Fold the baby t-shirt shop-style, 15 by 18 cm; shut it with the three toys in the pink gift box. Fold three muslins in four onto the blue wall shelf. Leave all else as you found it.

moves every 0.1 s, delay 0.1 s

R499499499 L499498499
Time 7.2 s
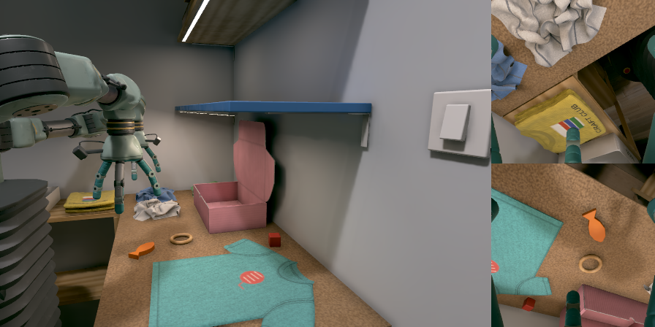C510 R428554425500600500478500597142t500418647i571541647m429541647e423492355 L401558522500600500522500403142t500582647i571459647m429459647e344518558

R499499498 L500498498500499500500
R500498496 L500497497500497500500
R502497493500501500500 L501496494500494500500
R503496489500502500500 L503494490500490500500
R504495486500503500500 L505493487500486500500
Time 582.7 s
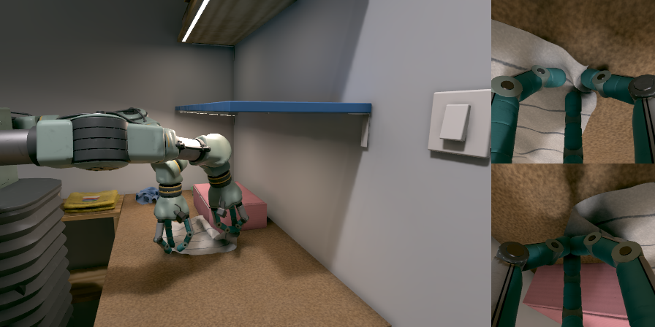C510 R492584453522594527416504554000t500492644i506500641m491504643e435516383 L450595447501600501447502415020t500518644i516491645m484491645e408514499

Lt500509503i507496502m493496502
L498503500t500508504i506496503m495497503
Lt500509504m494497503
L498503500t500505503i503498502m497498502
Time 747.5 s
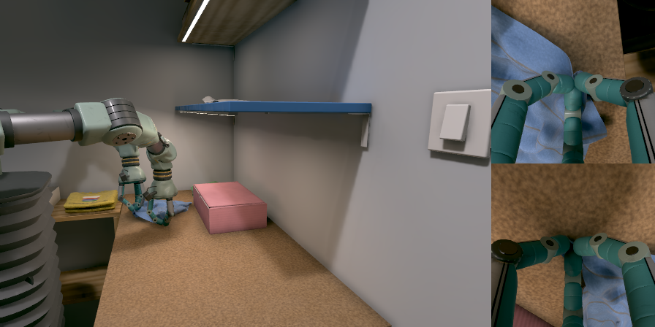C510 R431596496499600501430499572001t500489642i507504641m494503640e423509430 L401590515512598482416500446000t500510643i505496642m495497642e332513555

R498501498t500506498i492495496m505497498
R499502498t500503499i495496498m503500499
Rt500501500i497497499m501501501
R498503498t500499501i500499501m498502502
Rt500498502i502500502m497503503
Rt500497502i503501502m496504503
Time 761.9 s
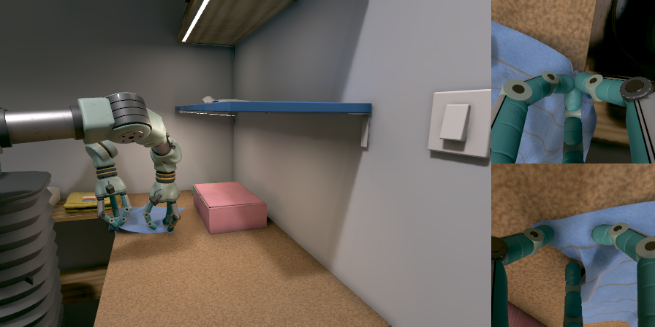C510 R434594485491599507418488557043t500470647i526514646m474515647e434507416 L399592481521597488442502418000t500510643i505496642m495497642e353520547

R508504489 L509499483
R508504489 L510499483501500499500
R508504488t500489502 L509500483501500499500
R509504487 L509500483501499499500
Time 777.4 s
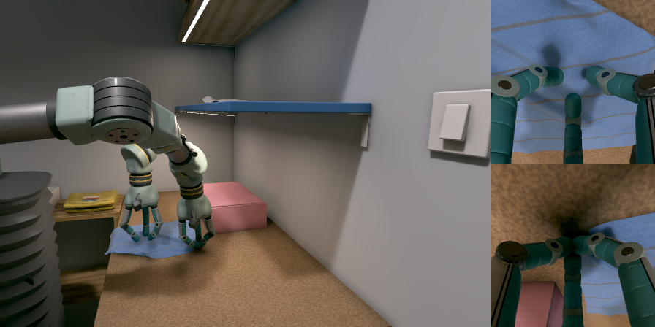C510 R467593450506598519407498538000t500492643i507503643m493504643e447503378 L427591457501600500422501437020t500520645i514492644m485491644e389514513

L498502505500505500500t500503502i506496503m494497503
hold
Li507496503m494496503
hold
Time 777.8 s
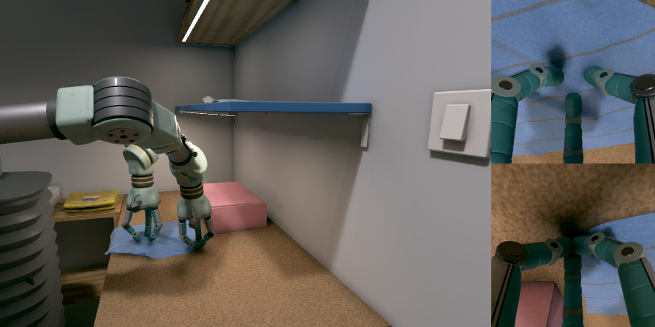C510 R467593450506598519407498538000t500492643i507503643m493504643e447503378 L427593460501600500418500443026t500522646i518490646m482490646e388514515

L499500500
L499502500
L499503500e501507500
L499503500e499508501
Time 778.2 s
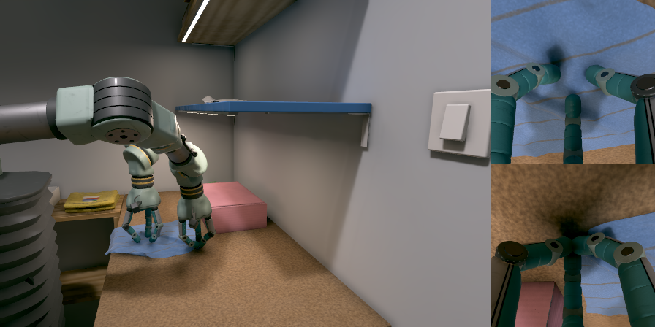C510 R467593450506598519407498538000t500492643i507503643m493504643e447503378 L427593460501600500418501443029t500523646i520489647m480489647e388514515

L499503500
L499503500
L499504500
L499504500
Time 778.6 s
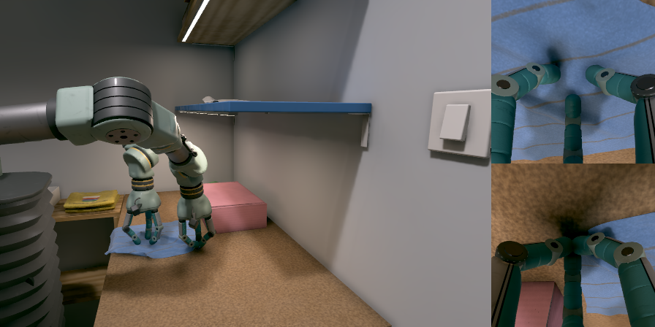C510 R467593450506598519407498538000t500492643i507503643m493504643e447503378 L427595460501600500418501443029t500523646i520489647m480489646e388517515

L499499500
hold
hold
hold
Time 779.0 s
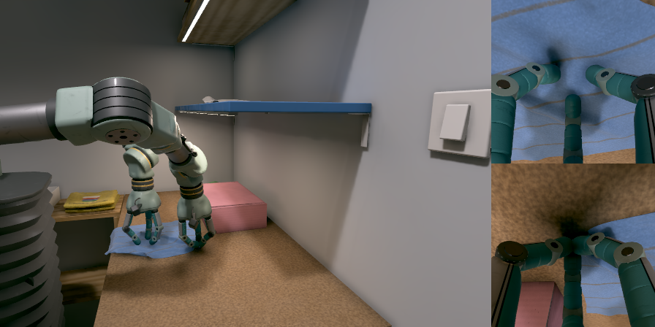C510 R467593450506598519407498538000t500492643i507503643m493504643e447503378 L427595460500600500418500443029t500523646i520489647m480489646e388517515

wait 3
L498500500
L498502500i500499500
L498503500
hold
hold
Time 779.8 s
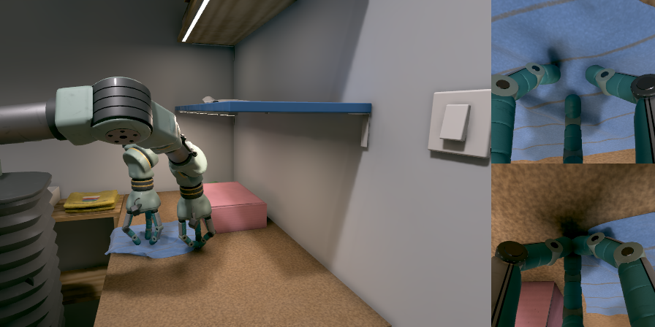C510 R467593450506598519407498538000t500492643i507503643m493504643e447503378 L427595460501600500418501443029t500522646i520488646m480488646e388517515

Lt500501501
Lm499500501
hold
Li501499501
hold
Lt500502501
L499503501
R498498501 L500503503
R497498501 L501503506
R496499502 L502503510
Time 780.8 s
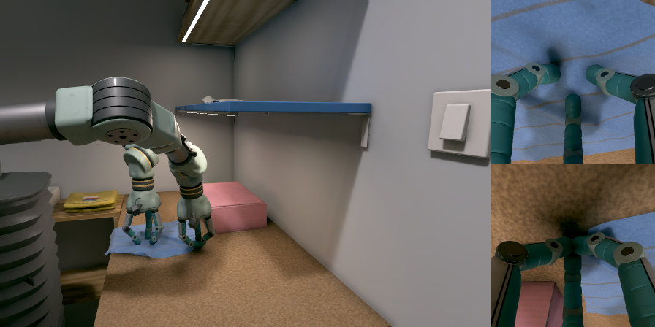C510 R467593450506598519407498538000t500492643i507503643m493504643e447503378 L427595460501600500418500443030t500523647i520489647m480489647e388517515

R496499503501500501500 L503503514501501500500i501499500
R495499505 L503503517
R495499505501500501500 L504503518
R494499505 L504503519500501499500t500499500
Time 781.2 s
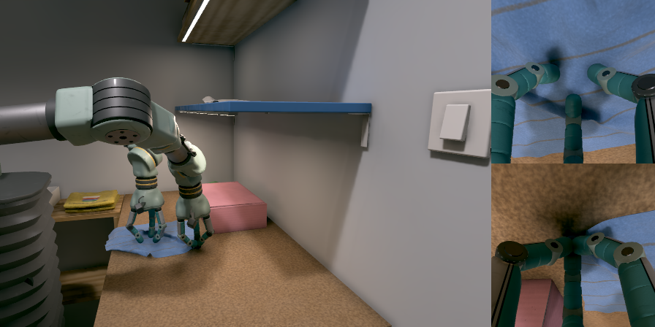C510 R465593451505598520407497538000t500492643i507503643m493504643e447503379 L429595465500600500417500444031t500525647i521488647m480489647e386516517

R494499504501500501500 L504503519i499500500
R494499504 L504503519501501499500t500498500
R494499504501500501500 L505503518m498498501
R494499504 L505503519501501500500t500497499
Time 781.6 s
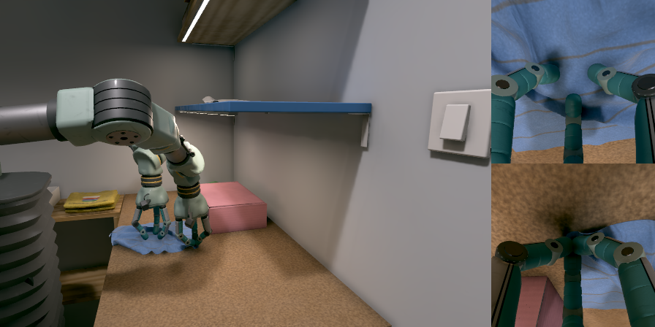C510 R464593453504598521407496538000t500492643i507503643m493504643e447503379 L431595470500600499417500445031t500525647i520488647m481489647e384516520

R494499504501500500500 L505503519
R495499504501500500500 L504503519501502499500t500497499
R495499504501500501500 L504502518m497497501
R495499504 L504502518m496497501
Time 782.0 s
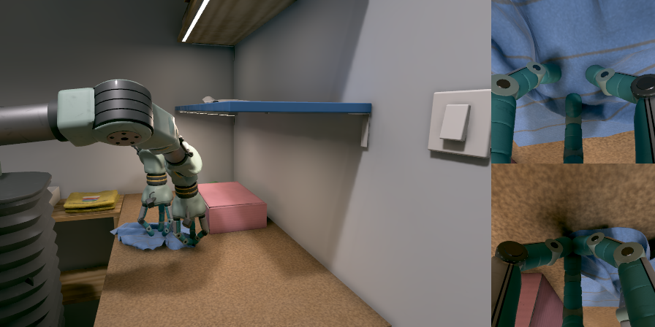C510 R462593454504597522407495538000t500492643i507503643m493504643e447504379 L433595476500600500416500446028t500523646i520490646m482490646e383515522

R494499504501500501500 L504502518m496496501
R494498504 L504502518501501500500m496497501
R494498504501499501500 L505502518i500498500m496497501
R495499504 L505502517500501500500i500497501
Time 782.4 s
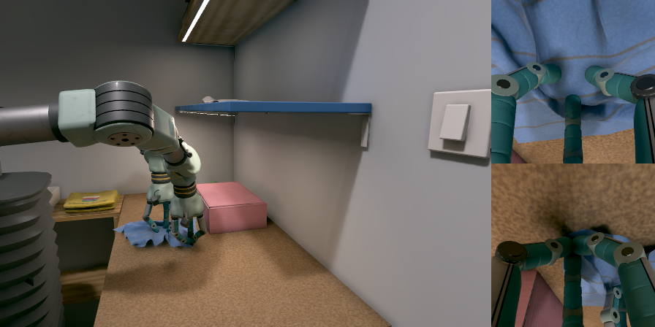C510 R460593456502597523407493537000t500492643i507503643m493504643e447504380 L435595482501600500415500447029t500522646i520490646m480488646e381515524

R495499504501500500500 L504502517500501500500t500500501
R495499504501500500500 L503502515m497498502
L502502512
R497499501 L501503509
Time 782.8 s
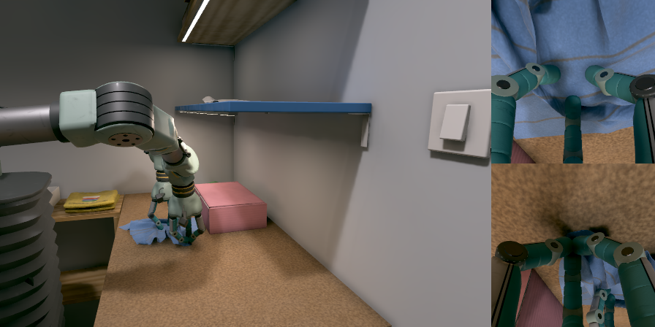C510 R459593457502597525407492537000t500492643i507503643m493504643e447504381 L437595487500600499415500448030t500522647i520488647m479488646e380515525

R498499501 L500503506m498498501
hold
Lt500501500i501499500m498498501
hold
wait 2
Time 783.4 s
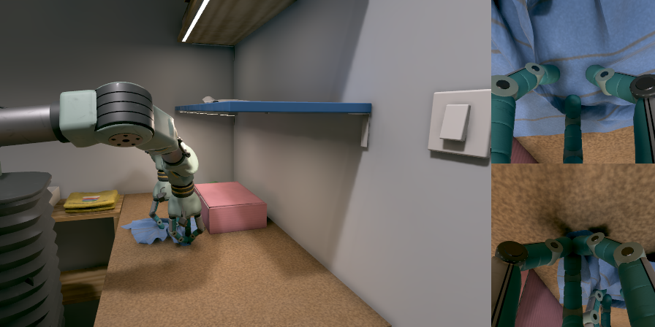C510 R458593458501597525407492537000t500492643i507503643m493504643e447504381 L437595489500600500414500448030t500523647i520488647m480488646e380515526

L499497502
R500498499 L499490502t500502500i502498501m496497502
R502498498 L498482500i501499500
R503497496501500500500 L496476496500498499500t500503500i502499500m498499500
R504497494 L491477486499493498500m500501499
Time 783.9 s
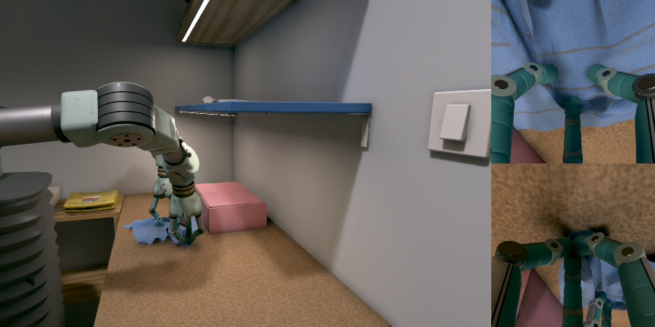C510 R459593458501597525407492536000t500492643i507503643m493504643e447504381 L437591489500600500415500448035t500525647i521487647m477486648e380513526

R505498493 L486481475497487497500t500502500i502499500m499500499
R507498492 L482487466496484498500m499500499
R508499492 L481491463496482498500t500502500i502499500
R507499492 L482496463498483499500m499499500
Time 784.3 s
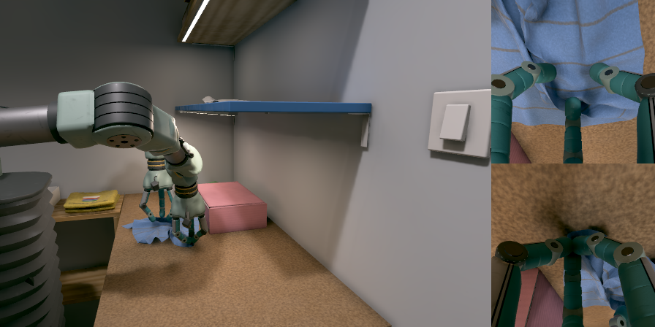C510 R462593455501597525407492536000t500492643i507503643m493504643e447505378 L432585480504600497424501434038t500527647i523486647m476486647e378509527

R507499492 L485498464499484500500t500502500i502500500m498499500
R506498493 L487500465499485501500
R506499494 L489502467499486501500
R504499496 L491503474499490501500e510511488
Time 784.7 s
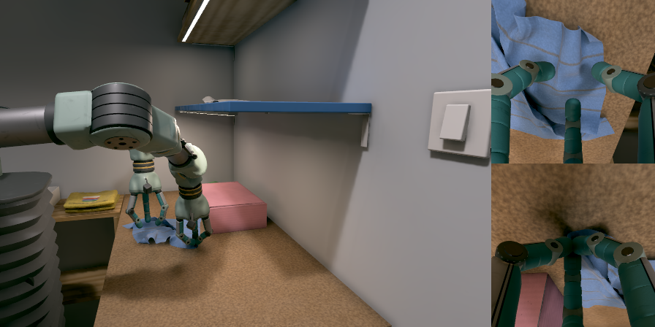C510 R465593452501597525407492536000t500492643i507503643m493504643e447505376 L427584466505600496440500420042t500529647i525486647m475485647e381511524

R502499497 L494502482499493500500e508511490
L497501491
hold
hold
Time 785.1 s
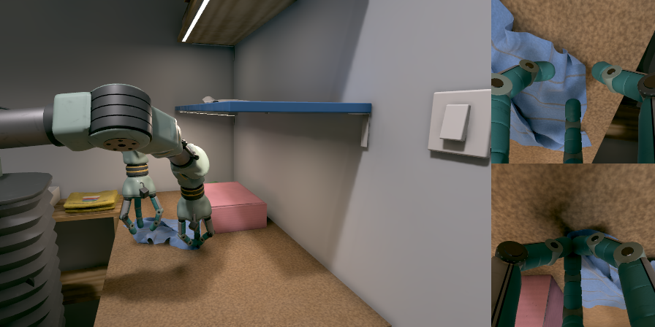C510 R466593451501597525407492536000t500492643i507503643m493504643e447505375 L425586460505600496447499415043t500529647i525486647m474485647e384514520

L499499500500500500500
hold
L499500502502500500500
L500502505505500499500
L500504507508500498500
L500505508509500497500
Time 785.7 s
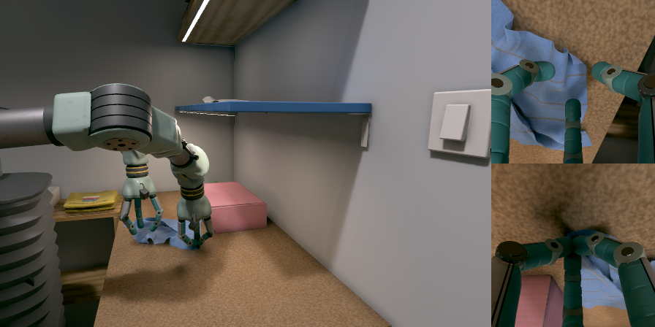C510 R466593451501597525407492536000t500492643i507503643m493504643e447505375 L425587461505600500447502415043t500529647i525486647m474485647e385513519

L501504507509500497500
L501504507509499497500
L501504508509499497500
L500505508509500497500
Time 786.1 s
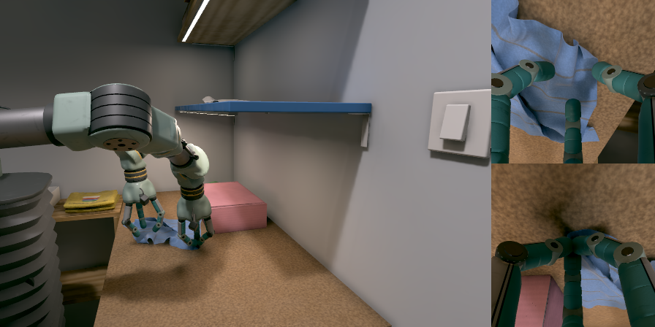C510 R466593451501597525407492536000t500492643i507503643m493504643e447505375 L426588464509599510448513416043t500529647i525486647m474485647e387511516

L500503506507500497500
hold
hold
hold
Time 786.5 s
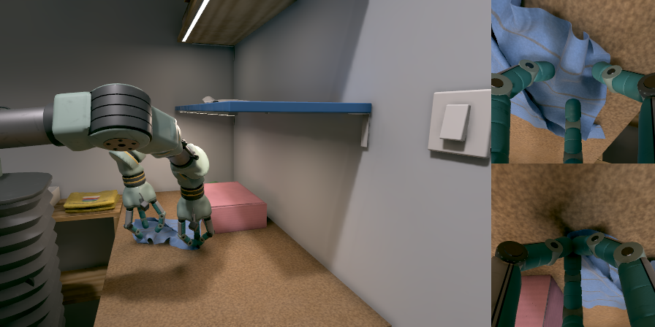C510 R466593451501597525407492536000t500492643i507503643m493504643e447505375 L427590466512597519449523417043t500529647i525486647m474485647e388510514

L499500500
L499502500
L499504500
L499504500
L499504500
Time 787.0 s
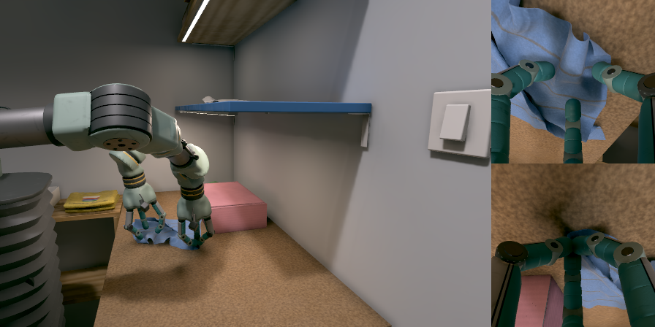C510 R466593451501597525407492536000t500492643i507503643m493504643e447505375 L427591466512597519449522417043t500529647i525486647m474485647e388510514

L499505500
L498505500
L499505500
L499505500
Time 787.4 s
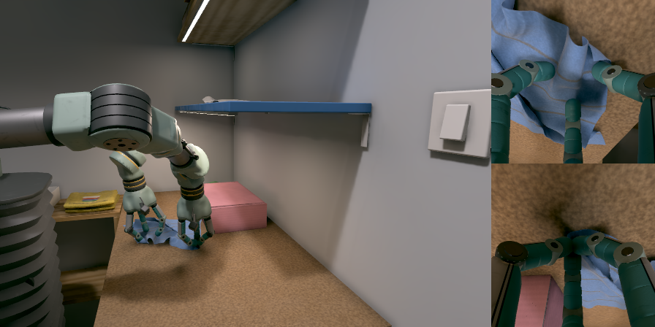C510 R466593451501597525407492536000t500492643i507503643m493504643e447505375 L427593466512597519449522417042t500529647i525486647m474485647e388512514

L499498501
hold
Lt500502501
hold
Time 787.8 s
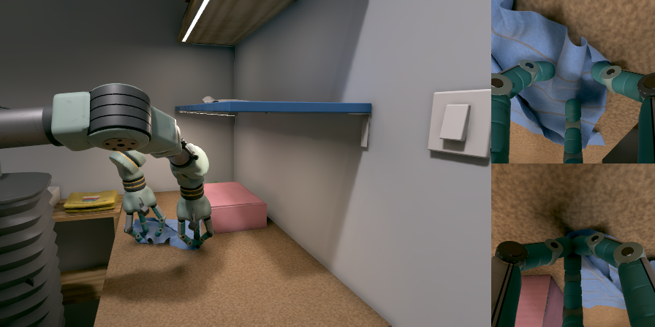C510 R466593451501597525407492536000t500492643i507503643m493504643e447506375 L427593466512598519449522417042t500529647i525486647m474485647e388512514

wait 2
L499500500
L499501500
L499502500
hold
Lt500501500
hold
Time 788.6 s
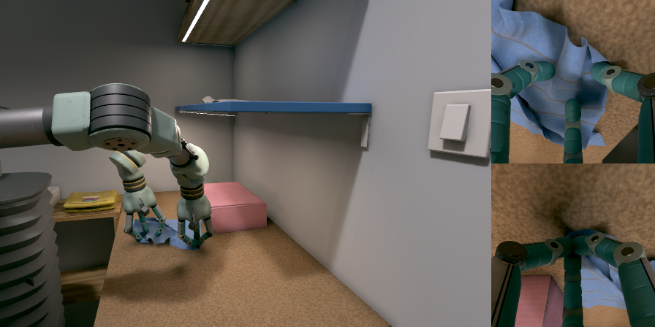C510 R466593451501597525407492536000t500492643i507503643m493504643e447505375 L426593466512598519449522417042t500528646i525486647m474485647e388512514

hold
L499501500
L498501498t500502501
L497501494
L496501490t500503501
L495500487
L494500487t500506502
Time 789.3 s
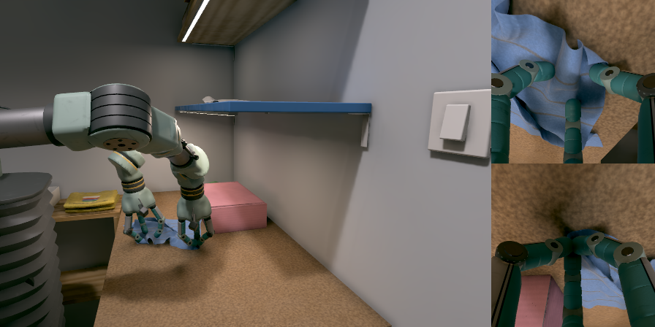C510 R466593451501597525407492536000t500492643i507503643m493504643e447506375 L426594465512597519449522417041t500526646i525486647m474485647e389512513

L494500487
L494500486t500506502
L494501486t500507502
L494501486
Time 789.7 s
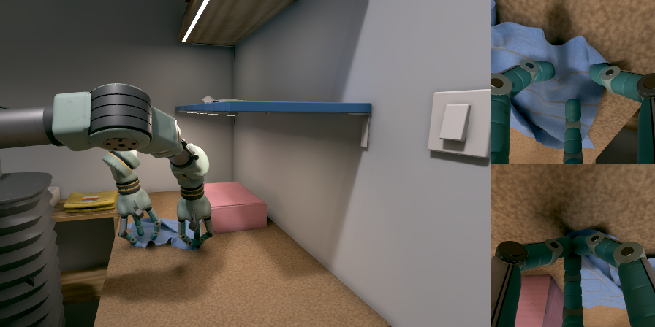C510 R466593451501597525407492536000t500492643i507503643m493504643e447505375 L424594460512597519449523417041t500527646i525486647m474485647e391512509

L493501486
L493501486t500508503
L494501487
L494501488t500509503
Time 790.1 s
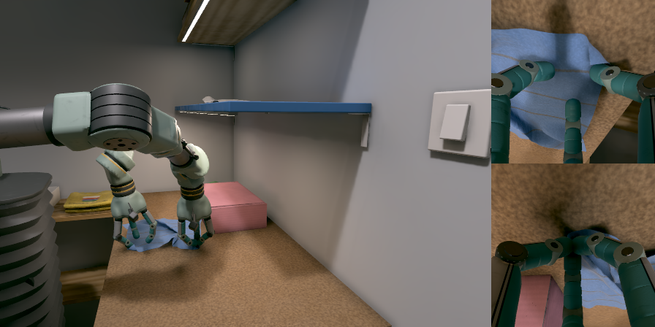C510 R466593451501597525407492536000t500492643i507503643m493504643e447505375 L423594454512597519449523417041t500527646i525486647m474485647e393513505

L495501490
L496501493t500510503
Lt500511502
hold
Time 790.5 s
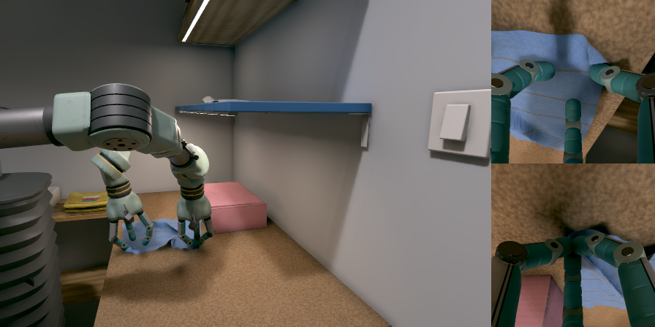C510 R466593451501597525407492536000t500492643i507503643m493504643e447505375 L422593452512597519449522417041t500527646i525486647m474485647e394513503

Lt500511502
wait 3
L498498499498500502500
L498495499495500504500
L498493499493500504500
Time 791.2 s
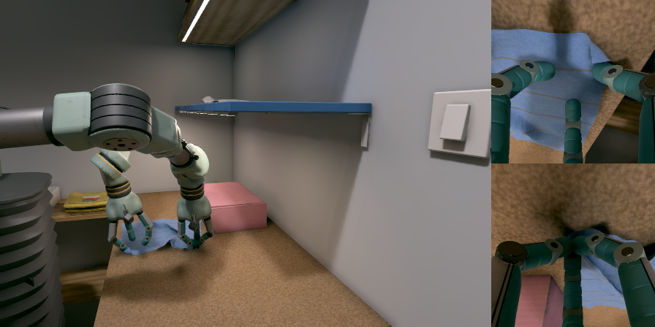C510 R466593451501597525407492536000t500492643i507503643m493504643e447506375 L421593451511598518449521417044t500531647i525486647m474485647e394513504

L499492499493500504500t500501501
L499491500493501504500t500494499
L499491500493501504500t500492498
L499493500495500503500t500493498
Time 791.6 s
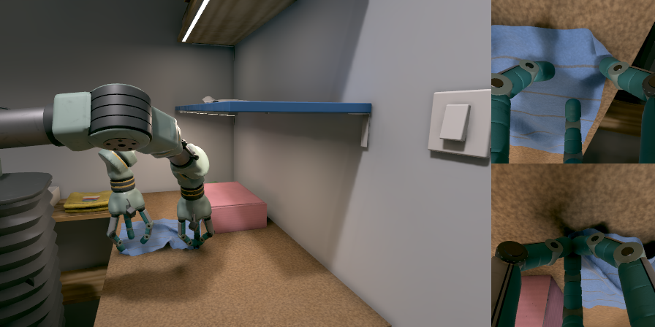C510 R466593451501597525407492536000t500492643i507503643m493504643e447505375 L421591450506599509447511416047t500536649i525486647m474485647e392514508

hold
hold
hold
L499501501500499500500
L501502502499498501500
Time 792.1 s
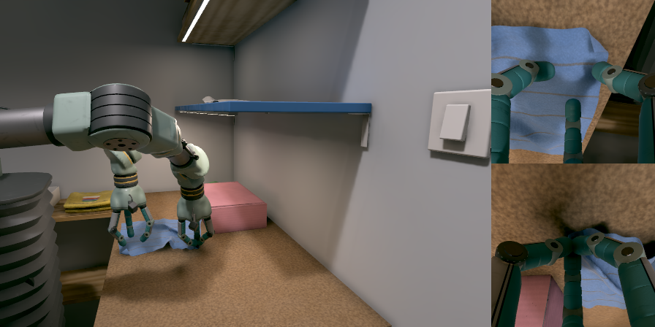C510 R466593451501597525407492536000t500492643i507503643m493504643e447505375 L421589450503600505447506415043t500530647i525486647m474485647e391514509

L503505504499496501500
L504506504498495501500
L503506503498495501500
L502505501498495500500
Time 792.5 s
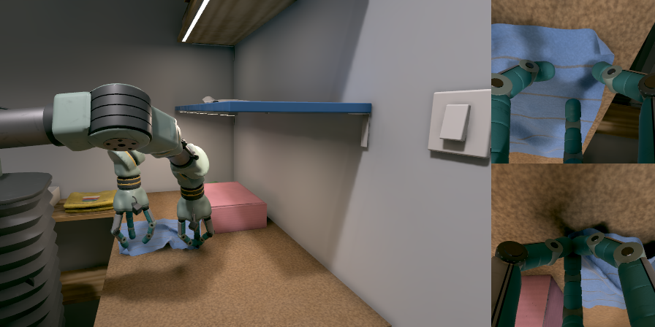C510 R466593451501597525407492536000t500492643i507503643m493504643e447505375 L423592451501600503451503413043t500530647i525486647m474485647e391517510

L499504498499495500500
L497503494500496500500
L496502491500497500500
L496501490
